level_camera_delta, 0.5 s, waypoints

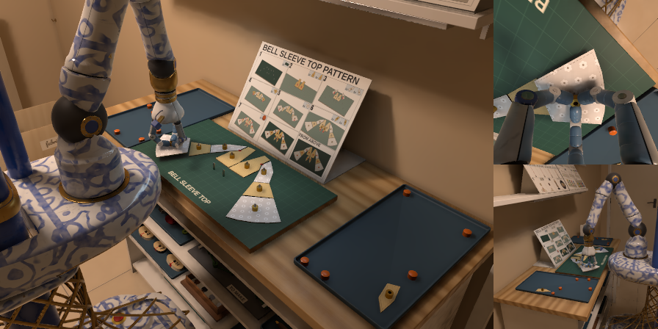R -222 659 1104, 1 100 0, -75 0 66, 10, tips 0 -13 132, 10 6 133, -12 7 132. Base. Camera 693, 0 55 83, 100 0 0

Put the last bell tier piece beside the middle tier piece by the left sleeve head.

R501515500500500500490t500504497i492495495m506497496 B500500500
